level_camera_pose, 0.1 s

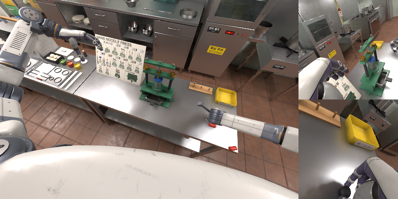R 403 718 303, 0 100 -1, 77 0 64, 9, tips 15 28 124, 15 61 125, 6 44 69, -10 40 60, -21 40 54. L -290 363 500, 39 90 -21, -84 26 -47, 90, tips 15 6 124, 20 -99 125, 4 -99 125, -12 -99 121, -28 -99 105. Base. Head 9 58. Camera 1506, 0 85 53, 100 0 0
R601680326500600499577500564009t500500500i500500500m500500500r500500500l500500500 L427591375539590479416526453090t500500500i500500500m500500500r500500500l500500500 B500500500 E500500

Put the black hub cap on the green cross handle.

R600674326500600499577500564000t501508498i501493498m500500498r500500498l500500498 Li500499500m500501500l500501500
